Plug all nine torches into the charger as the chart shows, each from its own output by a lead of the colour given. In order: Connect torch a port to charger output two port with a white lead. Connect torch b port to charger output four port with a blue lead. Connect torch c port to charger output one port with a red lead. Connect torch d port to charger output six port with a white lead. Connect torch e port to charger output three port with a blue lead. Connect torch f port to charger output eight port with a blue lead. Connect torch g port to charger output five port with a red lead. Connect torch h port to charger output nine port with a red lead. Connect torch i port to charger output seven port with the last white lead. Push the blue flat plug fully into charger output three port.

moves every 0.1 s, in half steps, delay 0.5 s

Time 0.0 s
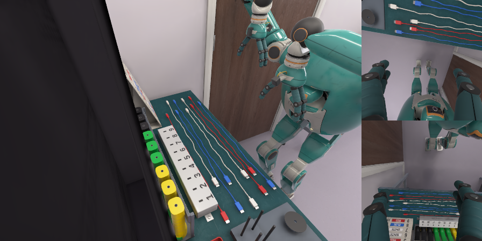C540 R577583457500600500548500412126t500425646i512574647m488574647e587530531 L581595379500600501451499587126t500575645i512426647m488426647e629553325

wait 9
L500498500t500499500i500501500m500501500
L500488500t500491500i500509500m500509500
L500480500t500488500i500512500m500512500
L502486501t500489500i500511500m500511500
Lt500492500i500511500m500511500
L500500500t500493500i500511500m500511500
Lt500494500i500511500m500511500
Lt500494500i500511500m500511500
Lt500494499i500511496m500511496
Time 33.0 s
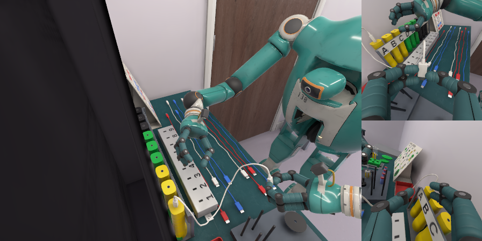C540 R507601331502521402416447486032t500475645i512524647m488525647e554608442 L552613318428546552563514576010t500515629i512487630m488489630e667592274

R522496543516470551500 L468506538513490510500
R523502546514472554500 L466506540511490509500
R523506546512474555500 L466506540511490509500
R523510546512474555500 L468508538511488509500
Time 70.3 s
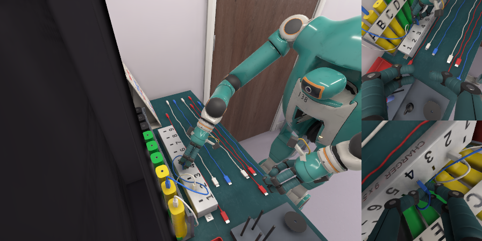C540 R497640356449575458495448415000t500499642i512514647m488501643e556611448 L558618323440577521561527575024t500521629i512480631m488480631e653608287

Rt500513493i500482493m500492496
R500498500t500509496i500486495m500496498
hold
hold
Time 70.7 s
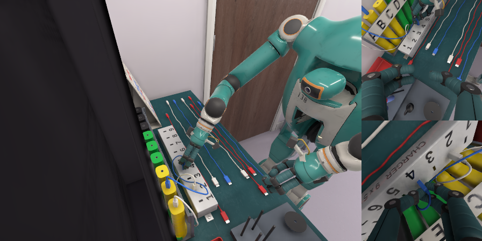C540 R497640356450576458494449414000t500498643i512514647m488500643e555611448 L557618323440577521561527575024t500521629i512480631m488480631e653608287

hold
R500502500t500509495i500487495m500495498 Lt500499500i500501499m500501499
R500504500t500501498i500493497m500502500
R501504498t500489501i500502499m500513502 Li500501500
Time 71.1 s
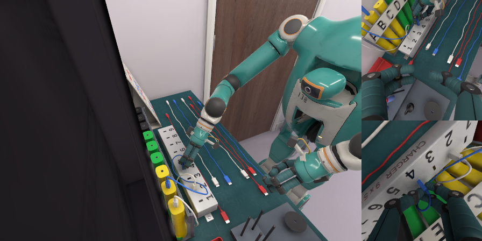C540 R497640356449576458494449414000t500497644i512514647m488502644e555611448 L558617323440577521561527575024t500521629i512480631m488480631e653608287

Rt500482501i500507499m500519502 Lm500501500
R501504496t500482502i500508500m500520503
R504500495t500490501i500506500m500518503
R512492504i500503500m500508501 L494502498498502496500
R519484515i500501500m500501500 L488504496497504495500
R522472533500504497500i500499500m500498500 L478508493495506491500
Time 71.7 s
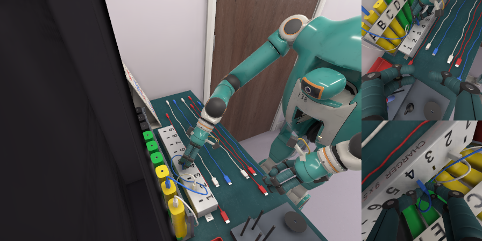C540 R497640356449575458494449414014t500484645i512518647m488512645e555611448 L558618323440577521561527575023t500520629i512481631m488481630e653608287

R522466550498508493500t500504500i500496500m500495500 L469510488491510485500
R507464569496516489500t500505500i500495500m500494500 L461512485488512483500
R490470587495522483500i500495500m500493499 L460514483489512481500
R476474595493526479500t500503499i500497499 L458514482488512480500
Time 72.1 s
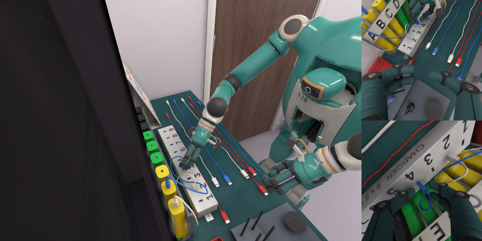C540 R499638357449575458494449414027t500478645i512522647m488524647e556611449 L556618323442579521563527573022t500520629i512481631m488481630e651607287

R467478601490528477500t500511496i500491497m500491497 L458514482488512480500
R462480603490530477500t500500501i500499500m500499500 L458514482488512480500
R462482600492530478500 L458514485486512482500
R462484600494530478500t500495502 L457514484488512483500
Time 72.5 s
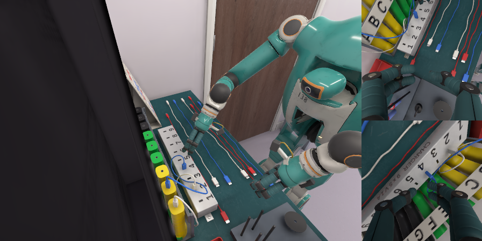C540 R501630372451578462481447417019t500482645i512518647m488519647e556611459 L549621320454587519572523566022t500520629i512481631m488481630e639600287

R462492600496530476500 L460516483488512483500
R463506598501530476500 L466522486488512483500
R465518597507530472500 L470528489488512483500
R464532594512530471500 L479538491490510484500
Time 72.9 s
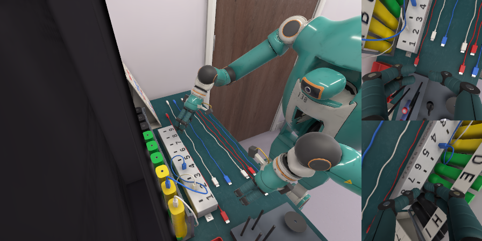C540 R494626395456583466454447429012t500485645i512514646m488515646e557609470 L540624316470594514581518556022t500520629i512481631m488481630e625592290

R464542591516528470500 L488548496491508488500
R465548590518528468500 L494558498491508488500
R466546585518526471500 L496558499493508489500
R472550575514522476500 L497554500495508491500
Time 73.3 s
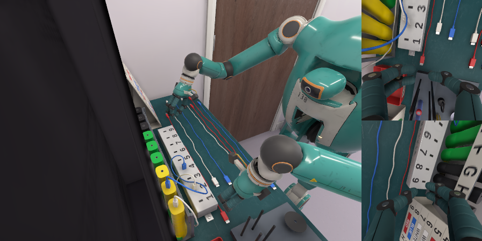C540 R486627417467591475430458442015t500483646i512515646m488516646e555605477 L532630313484598508588510547022t500520629i512481631m488481630e613585297

R479548560512518481500 L500548500495506491500
R487540536509512489500 L500536500495504493500
R492528517504506495500 L500522500497504495500
R498516506501502498500 L500512500
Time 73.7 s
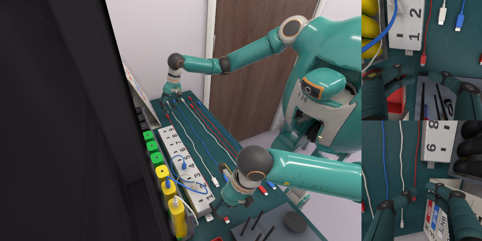C540 R479637437486599492412484456015t500483646i512515646m488516646e551599477 L530641312494600503591504541022t500520629i512481631m488481630e608585304

hold
hold
R500500500
R500502500 L501502498
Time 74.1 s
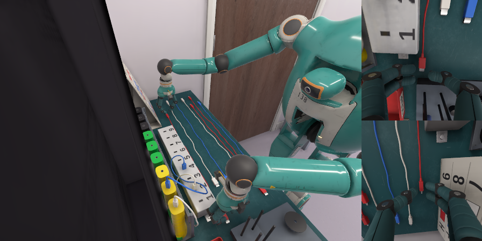C540 R476646447496600498407496464015t500483646i512515646m488516646e548596474 L531650312501600500593499536022t500520629i512481631m488481630e604585310

R499516502500498500500 L500516500
R499530502 L502530501
R500530500500498500500 L502530501
R500522500 L500522500
R500516500 L500516500
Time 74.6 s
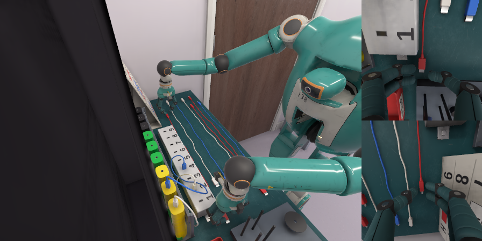C540 R476647447496600498407496464015t500483646i512515646m488516646e548596474 L531650312501600500593499536022t500520629i512481631m488481630e604585310

R501512498t500504500i500496500m500496500 L500514500t500496500i500504500m500504500
Rt500505500i500495500m500495500 L498510499t500495500i500505500m500505500
R500506500t500505500m500495500 Li500505500m500505500
R498508499t500505500i500495500m500495500 L499502502t500497500i500505500m500505500
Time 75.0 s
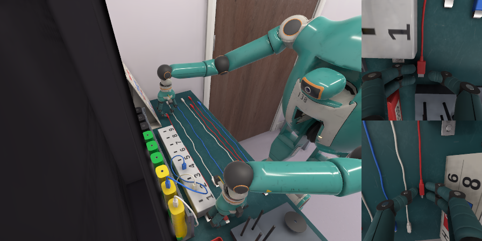C540 R476652447496600498407496463015t500483646i512515646m488516646e549598473 L531656312501600500593499536022t500520629i512481631m488481630e604587312

Rt500501500i500499500m500499500 Lt500502500i500501500m500505500
Rt500513494i500491496m500491496 Lm500505500
Rt500524487i500483491m500483491 Lt500498499i500503499m500502499
Rt500530482i500477488m500477488 Lt500493497i500506498m500502498
